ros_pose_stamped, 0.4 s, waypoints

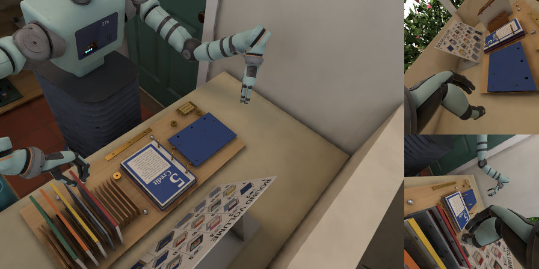R 516 -422 220, 38 2 -93, 6 100 4, 9, tips 13 29 104, 18 50 105, 4 50 105. L 659 175 168, 0 0 -100, -53 85 0, 39, tips 12 -14 104, 18 -65 105, 4 -65 106. Base. Camera 909 -555 858, -29 55 -78, 81 58 10
right_pose: {position: {x: 0.5164, y: -0.4223, z: 0.2200}, orientation: {x: 0.032, y: 0.981, z: 0.015, w: 0.191}}
right_gripper: {position: 0.0088}
right_thumb: {thumb_x: 0.0128, thumb_y: 0.0287, thumb_z: 0.1042}
right_index: {index_x: 0.0180, index_y: 0.0503, index_z: 0.1055}
right_middle: {middle_x: 0.0039, middle_y: 0.0498, middle_z: 0.1052}
left_pose: {position: {x: 0.6589, y: 0.1749, z: 0.1676}, orientation: {x: -0.274, y: 0.962, z: 0.000, w: 0.001}}
left_gripper: {position: 0.0393}
left_thumb: {thumb_x: 0.0123, thumb_y: -0.0136, thumb_z: 0.1040}
left_index: {index_x: 0.0177, index_y: -0.0655, index_z: 0.1052}
left_middle: {middle_x: 0.0036, middle_y: -0.0655, middle_z: 0.1056}
base: {forward: 0.0000, left: 0.0000, turn_left: 0.000}

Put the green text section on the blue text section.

right_pose: {position: {x: 0.5031, y: -0.5214, z: 0.2026}, orientation: {x: 0.046, y: 0.975, z: 0.085, w: 0.198}}
right_gripper: {position: 0.0084}
right_thumb: {thumb_x: 0.0126, thumb_y: 0.0285, thumb_z: 0.1042}
right_middle: {middle_x: 0.0034, middle_y: 0.0499, middle_z: 0.1058}
left_pose: {position: {x: 0.6592, y: 0.1753, z: 0.1675}, orientation: {x: -0.274, y: 0.962, z: 0.001, w: 0.001}}
left_thumb: {thumb_x: 0.0124, thumb_y: -0.0134, thumb_z: 0.1040}
left_index: {index_x: 0.0177, index_y: -0.0657, index_z: 0.1052}
left_middle: {middle_x: 0.0036, middle_y: -0.0657, middle_z: 0.1056}
base: {forward: 0.0000, left: -0.0001, turn_left: 0.000}
